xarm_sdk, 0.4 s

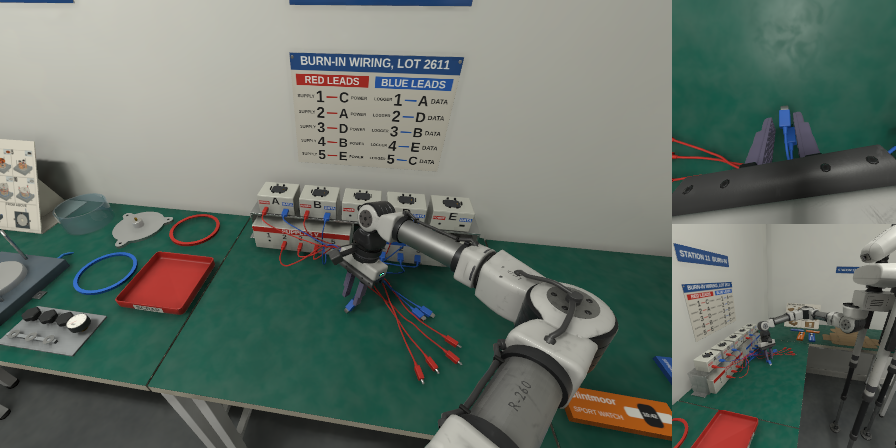R 726 30 51, -23 19 -96, 63 77 0, 26. Base. Head 7 39. Camera 255 11 656, 77 10 -63, 13 -99 0
arm.set_servo_cartesian([725.6, 29.7, 51.1, 179.8, -17.1, 140.8])
arm.set_gripper_position(199)
base.move(0.0, 0.0, 0.0)
head.move(7.2, 38.7)

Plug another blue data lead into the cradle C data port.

arm.set_servo_cartesian([723.6, 31.3, 43.0, 179.2, -13.6, 136.4])
